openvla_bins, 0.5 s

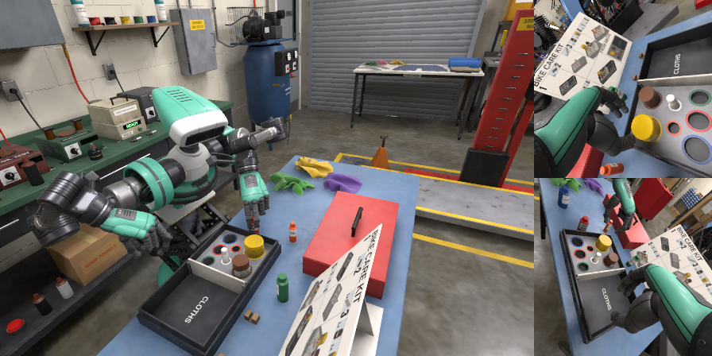R -278 170 660, 6 87 49, 96 -18 20, 36, tips 15 22 124, 23 72 125, 6 72 125, -10 40 66, -22 39 59. L -46 122 834, 8 88 47, -21 -45 87, 38, tips 15 -20 124, 24 -73 125, 6 -73 125, -10 -40 66, -22 -39 60. Base. Camera 663, -5 -87 -49

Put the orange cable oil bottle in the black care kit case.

128 128 128 128 128 128 95 128 128 128 128 128 128 128 128 128 128 128 128 128 128 128 199 107 159 131 130 134 101 128 128 128 128 128 128 128 128 128 128 128 128 128 128 128 128 128 128
